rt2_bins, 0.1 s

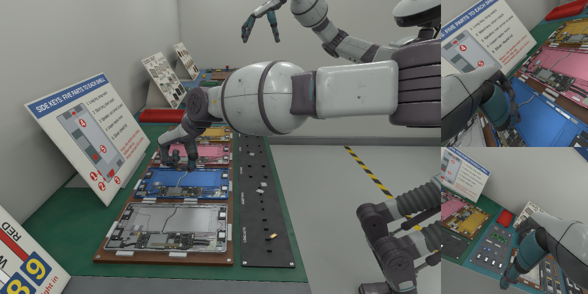R 648 -418 359, 0 0 -100, 100 0 0, 119, tips 21 -14 152, 30 130 154, 6 130 155. L 893 234 35, 0 -4 -100, -94 33 -1, 5, tips 24 -39 133, 27 -74 136, 9 -55 81. Base. Camera 693 970 444, 9 -91 -41, -100 -10 -1

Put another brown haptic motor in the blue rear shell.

0 128 128 128 128 128 128 0 128 128 128 128 128 128 128 128 128 134 129 128 128 127 113 255 128 128 128 128 128 128 128 128 128 128 128 128
